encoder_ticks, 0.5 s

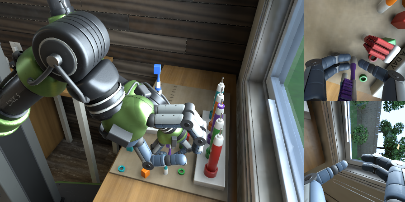R joints 10 -11 141 -1 -105 -3, 501 -300 341, 89 -15 -43, 43 -3 90, 29, tips 0 -24 129, 12 23 131, -12 23 131. L joints -39 9 74 -34 -57 -122, 485 -39 14, 0 0 -100, 99 13 0, 15, tips 0 16 129, 12 -16 130, -12 -16 131. Torso joints 763. Base. Camera 446 -545 623, -4 80 -60, 100 5 1
2166,1926,3648,2033,854,2016,29,0,-24,129,12,23,131,-12,23,131,1605,2148,2886,1665,1394,665,15,0,16,129,12,-16,130,-12,-16,131,763,0,0,2048

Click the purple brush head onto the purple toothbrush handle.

2166,1926,3648,2033,854,2016,30,0,-24,130,12,23,131,-12,23,131,1605,2147,2886,1665,1394,665,0,0,10,129,12,-8,130,-12,-8,131,763,0,0,2048
